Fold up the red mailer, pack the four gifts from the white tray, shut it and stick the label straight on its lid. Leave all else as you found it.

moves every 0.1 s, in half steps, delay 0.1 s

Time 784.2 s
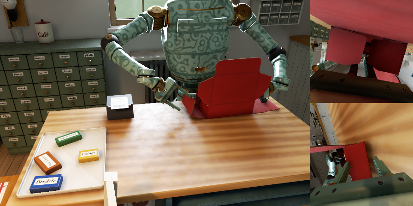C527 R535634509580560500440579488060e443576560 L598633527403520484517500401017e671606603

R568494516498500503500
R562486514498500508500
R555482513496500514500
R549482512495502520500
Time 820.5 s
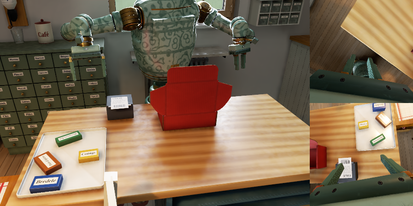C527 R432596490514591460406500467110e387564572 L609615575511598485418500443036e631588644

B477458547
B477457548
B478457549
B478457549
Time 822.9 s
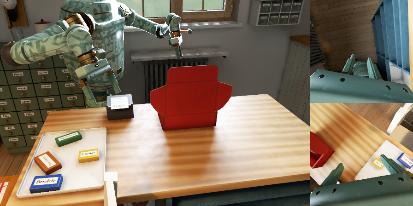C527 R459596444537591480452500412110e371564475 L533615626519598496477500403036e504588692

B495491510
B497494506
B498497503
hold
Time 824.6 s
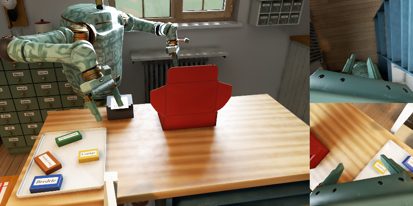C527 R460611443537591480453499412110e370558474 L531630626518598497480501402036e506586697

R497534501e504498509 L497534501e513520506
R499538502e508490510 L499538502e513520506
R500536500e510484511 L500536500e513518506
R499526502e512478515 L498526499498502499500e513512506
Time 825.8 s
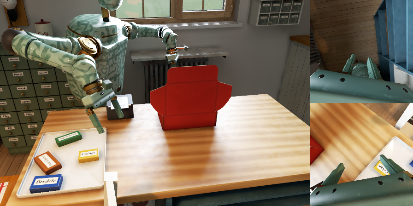C527 R459621443537591481454500411107e373552478 L530640626518598496479500402036e510590699

R438510483508510510500
R411514476512512515497
R397514472513514517500
R393516472513516520497
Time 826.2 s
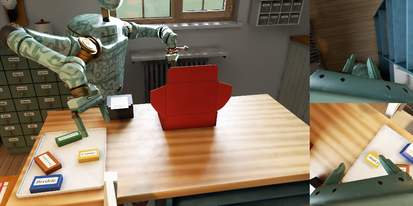C527 R444623438528595484447502415101e370549482 L530640626518598496479500402036e511590699

R393516472513516520500e487492513
R395516473513516520497e490496508
R391516471513516520500e497496505
R393514472513514520497e502498501
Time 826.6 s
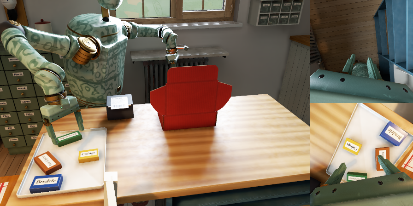C527 R417627431510599493435501424095e366547486 L530640626518598496479500402036e510590699

R411512476511512516500
R436508482508510514497 L500498500
R461504490504506509500
R486502496502502504497
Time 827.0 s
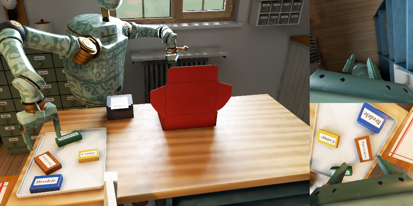C527 R402629427500600499430500429089e367547485 L530640626518598496479500402036e510590699

hold
R500500500500500500497
hold
R502510497500500500497
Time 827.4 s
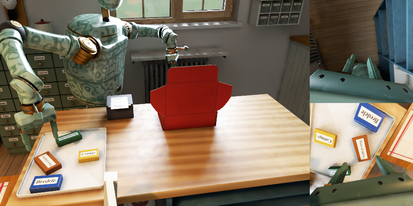C527 R402629427500600500430500429083e367547485 L530640626518598496479500402036e510590699

R507530485
R509552477500502500497
R511568479
R507564485497500501497
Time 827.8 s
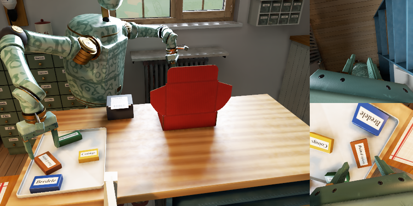C527 R404640423500600500429500429077e371553479 L530640626518598496479500402036e510590699

R501546494497500501500
R500526500500500500497
hold
R500502500500500500496
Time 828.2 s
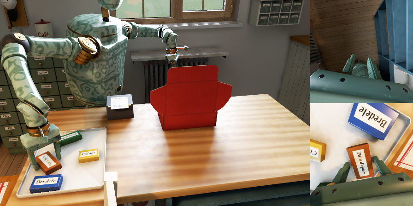C527 R404647422500600500429500429071e372556477 L530640626518598496479500402036e510590699

hold
R499500502498500499497
hold
R500498500500500500497
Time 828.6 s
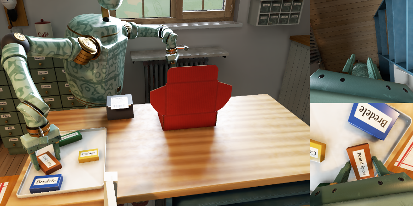C527 R404648422500600499429499429064e372556477 L530640626518598496479500402036e510590699

R500498500
R500498500500500500497
hold
R497500501500500500497
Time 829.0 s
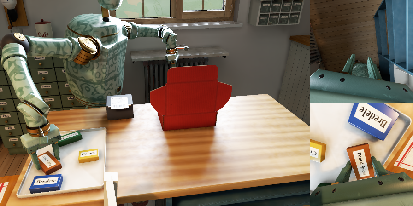C527 R404647422500600499429499429058e372556477 L530640626518598496479500402036e510590699

hold
R500500500500500500497
hold
R500498500500500500497
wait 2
Re492512502
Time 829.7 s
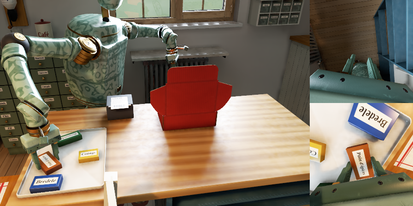C527 R404647422500600500429499429054e372556477 L530640626518598496479500402036e510590699

Re481528505
Re475538506
R497500501e475540506
R497500501500502500500e477542507
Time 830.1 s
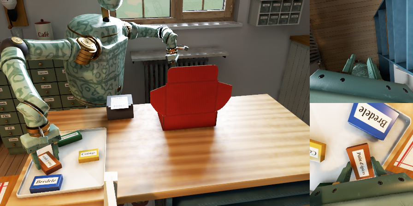C527 R404647422500600499430500429054e369561478 L530640626518598496479500402036e511590699

Re480544506
Re481546507
R499500502e488544504
Re489546507
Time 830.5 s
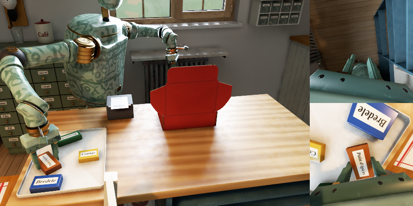C527 R404647422500600499429500430054e364571479 L530640626518598496479500402036e510590699

Re492550505
Re495552504
Re498550503
Re499550506
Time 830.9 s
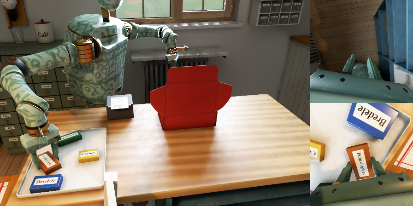C527 R404647422500600499429499429054e362582481 L530640626518598496479500402036e511590699

Re501550506
R500490500e503536502
R500470500e502506501
R501444503e499482497 Le500498500
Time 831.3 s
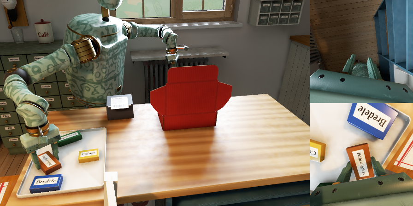C527 R404646422500600499429499429054e362592482 L530640626518598496479500402036e510590699

R501422506e498466496
R516426517500504500500e497464498
R536442534500508500500e499470497
R555464552500512500500e498474499
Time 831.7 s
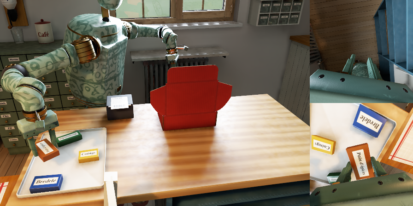C527 R406632424500600499428499430054e362586482 L530640626518598496479500402036e511590699

R572482570500514500500e503472495
R580490580503516499500e507476493
R585494583503518499500e517478484
R583494582501518498500e524480480
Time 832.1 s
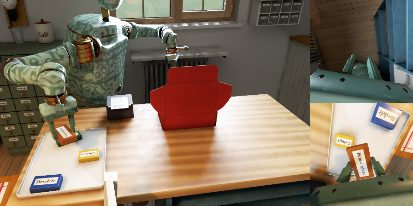C527 R420627438500600499421499438054e362581481 L530640626518598496479500402036e511590699

R583494582501518498500e532480475
R583494582503518499500e543486468
R585494583503518499500
R583494582501518498500
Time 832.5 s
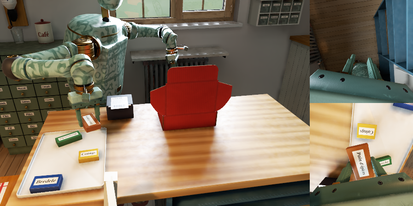C527 R439626456499600499413499450054e369577475 L530640626518598496479500402036e511590699

R581494583501516498500
R582494584501516498500
R583494582501518498500
R585494579503518499500
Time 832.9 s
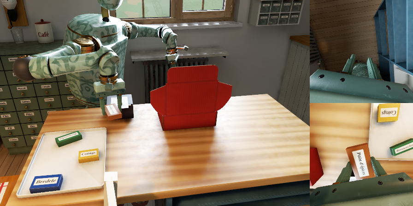C527 R457624474499600499408499462054e385575467 L530640626518598496479500402036e511590699

R588494571503516499500
R593494559501514498500e617514485
R596496550501512498500
R605496536501510498500
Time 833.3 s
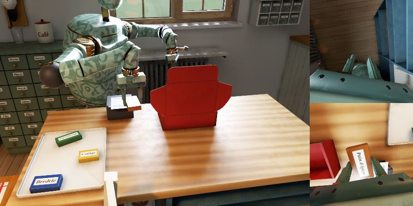C527 R477624490499600500404499473054e411579461 L530640626518598496479500402036e510590699

R608498522501506498500
R613500515501506498500
R613500511499506497500
R614500509499504497500
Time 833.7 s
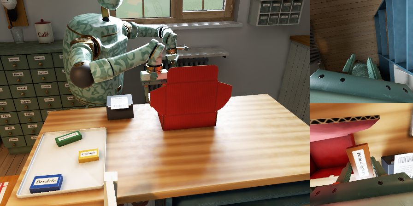C527 R501623496498600500402498479054e437581465 L530640626518598496479500402036e510590699

R615500508499504497500
R616500506499506497500
R616500506
R597500506499504497500
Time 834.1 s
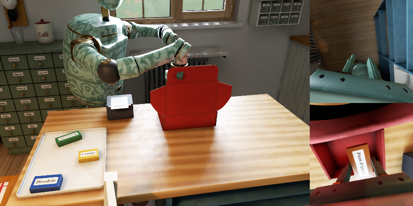C527 R529624499499600500401499484054e464581480 L530640626518598496479500402036e510590699

R572498505
R542498500499502497500
R517498496
hold
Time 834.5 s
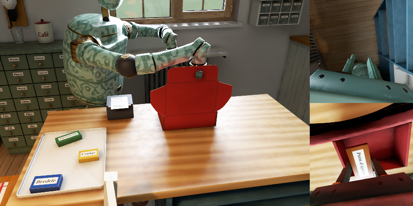C527 R543624500499600500401499485054e472580488 L530640626518598496479500402036e510590699

hold
hold
hold
R500538496
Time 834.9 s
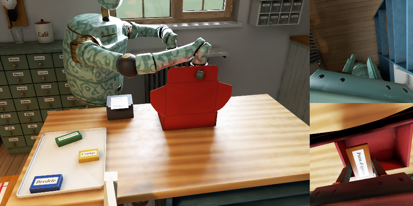C527 R543624500500600500401500485054e472580488 L530640626518598496479500402036e510590699

R500578493
R499590494
R498584499
R499562502
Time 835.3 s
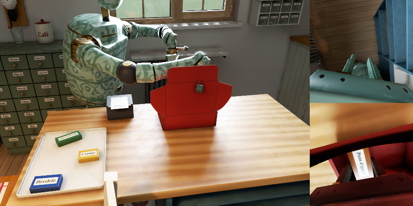C527 R543643499499600500401499485054e472590488 L530640626518598496479500402036e510590699

R500536500498500499512
R500514500
R497502501500500500500
hold
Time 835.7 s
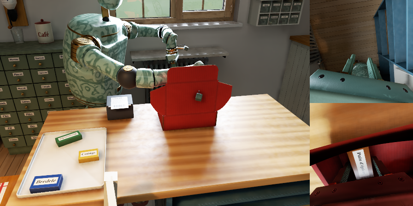C527 R543648499500600500401500485066e472593489 L530640626518598496479500402036e510590699

hold
hold
R500474500
R500446500
R497418501
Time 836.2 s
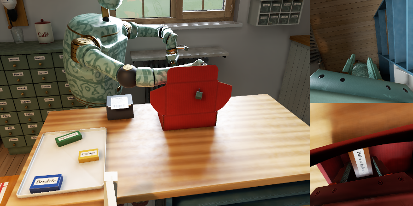C527 R543644499500600500401500485066e472592489 L530640626518598496479500402036e510590699

R488402500500498500500
R462418497500496500500
R430448495500494500500
R405474491500490500500
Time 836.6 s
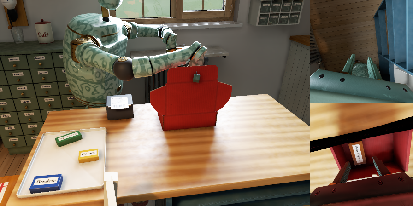C527 R538626498500600499401500483066e469582484 L530640626518598496479500402036e510590699

R387490489501488503500e412502434
R381498490501490503500
R381500490501490503500
R379498491501488503500
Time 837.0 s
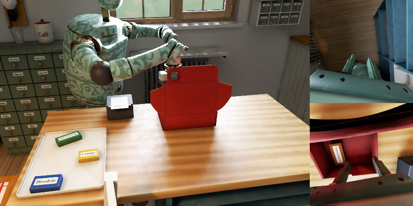C527 R514624496501600499403500475066e450581470 L530640626518598496479500402036e511590699

R377498490501488503500
R385500485501486503500
R389500478501482503500
R395498464501474503500
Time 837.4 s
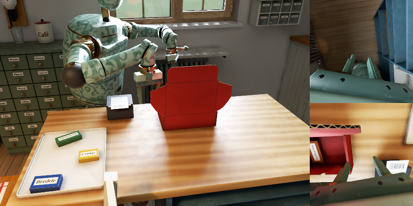C527 R489623493501600499406500465066e427580462 L530640626518598496479500402036e511590699

R403500447501466503500
R415500431501458503500
R424500418501452503500
R429502409499450502500
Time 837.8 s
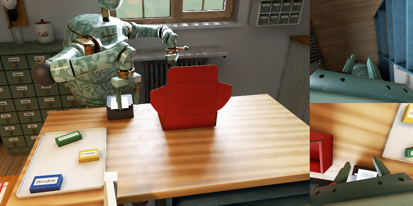C527 R467623477500600500423500437066e396577463 L530640626518598496479500402036e511590699

R429502405499452502503
R429504405499458502500
R431506406499462502500
R432506404497466501500e457508520
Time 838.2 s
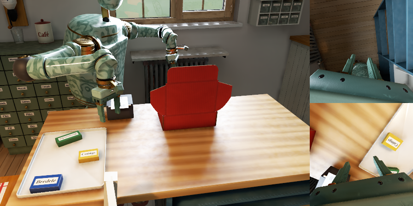C527 R453624459500600500445500417069e383575468 L530640626518598496479500402036e511590699

R432508404497470501504
R432510404499470502500
R431510406499470502500
R432508404497470501500e492516505
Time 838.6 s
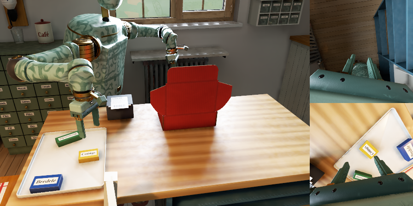C527 R438626438500600500466500406073e375576472 L530640626518598496479500402036e510590699

R432508404497470501504e504518498
R432508404499470502500e515514491
R433508402497470501503e522512488
R433508402497470501500
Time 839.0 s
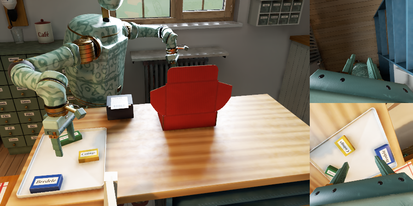C527 R423628416500600501489501401080e375579471 L530640626518598496479500402036e511590699

R435508408497472501500
R449506426497478501500
R464504447497484501500
R482502472497490501500
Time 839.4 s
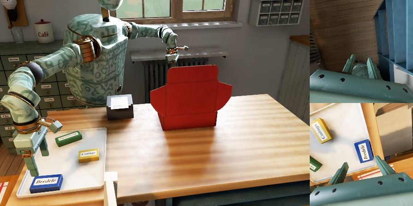C527 R411629399501600501508501400080e384580467 L530640626518598496479500402036e511590699

R496500491
hold
hold
hold
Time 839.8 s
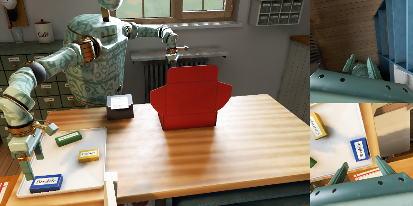C527 R409630396501600500511500401080e387580466 L530640626518598496479500402036e511590699

hold
R501498498
hold
hold
hold
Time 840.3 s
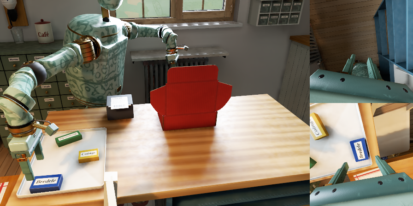C527 R409630396501600500511499401080e388579466 L530640626518598496479500402036e511590699

R509516501500500500497
R520538503
R521556504500498500497
R520562503500498500497
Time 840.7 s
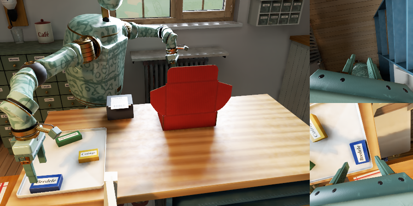C527 R412634396500600500511499401077e388580465 L530640626518598496479500402036e511590699

R512550503500500500497
R503534502500500500497
R499516502500500500497
R498504499500500500497
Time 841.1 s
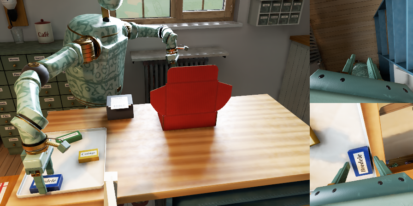C527 R414645397500600500511500401071e390581465 L530640626518598496479500402036e511590699

R500498500500500500496
R500498500500500500497
R500500500500500500497
R499500502500500500497
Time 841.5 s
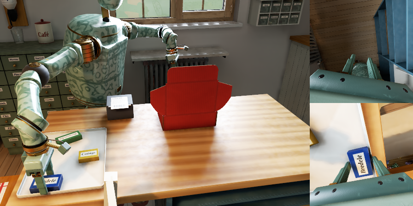C527 R414646397500600500511500401063e391581465 L530640626518598496479500402036e511590699

R499498502500500500497
R498498499500500500497
R498500499500500500497
R499500502500500500497
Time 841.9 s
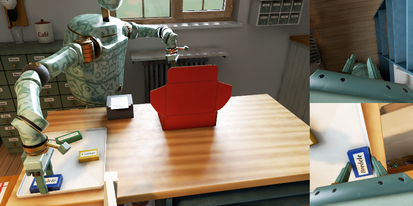C527 R414646397500600500511500401059e390581465 L530640626518598496479500402036e511590699

R499498502500500500497
R500498500500500500497
R500500500500500500497
hold
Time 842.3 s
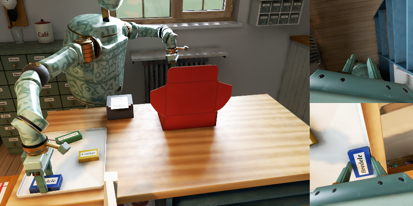C527 R414646397500600500511500401055e390581465 L530640626518598496479500402036e511590699

R499498502500500500497
hold
hold
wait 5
R497480501
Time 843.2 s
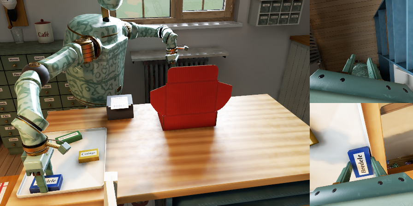C527 R414646397500600500511500401054e390581465 L530640626518598496479500402036e511590699

R499456502
R501436506500502500500
R508426514500504500500
R520438536500512500500e468506511
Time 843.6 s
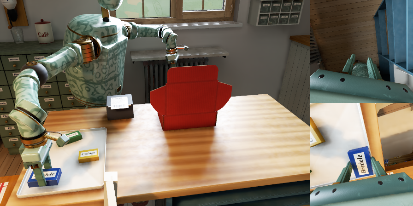C527 R414637397500600500511500401054e389580465 L530640626518598496479500402036e511590699

R538458561500520500500e458508519
R551476581500524500500
R558488592501528498500
R563492600503532499500
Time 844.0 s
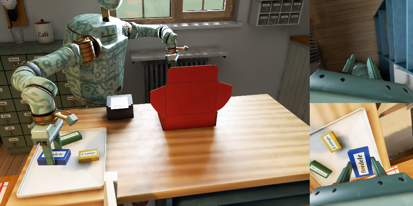C527 R422627409500600498498498400054e380580469 L530640626518598496479500402036e511590699

R564492603503532499500
R565492601503530499500e492494505
R563492600504530498500e500496500
R563494600504532498500e510490495
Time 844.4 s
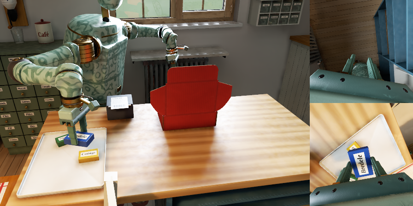C527 R436625431500600498474498403054e375578471 L530640626518598496479500402036e511590699

R562494602503532499500e521488489
R564494603503532499500e530490486
R566494602503534499500e540494480
R565496601503538499500e551500478
